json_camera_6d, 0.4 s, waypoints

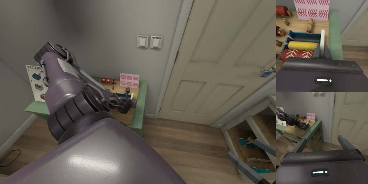R 337 180 306, -29 -36 89, 95 -22 22, 110. L -56 64 756, 9 -7 99, 98 16 -8, 13. Base. Camera 692, 0 -67 -74
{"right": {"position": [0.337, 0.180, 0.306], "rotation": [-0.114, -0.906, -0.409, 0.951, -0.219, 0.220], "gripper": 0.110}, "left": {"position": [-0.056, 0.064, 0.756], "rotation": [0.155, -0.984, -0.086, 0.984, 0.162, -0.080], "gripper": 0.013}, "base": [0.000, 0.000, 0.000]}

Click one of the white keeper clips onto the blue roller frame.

{"right": {"position": [0.337, 0.179, 0.307], "rotation": [-0.115, -0.906, -0.407, 0.951, -0.219, 0.220], "gripper": 0.110}, "left": {"position": [-0.055, 0.077, 0.769], "rotation": [0.125, -0.992, -0.027, 0.979, 0.128, -0.157], "gripper": 0.007}, "base": [0.000, 0.000, 0.000]}
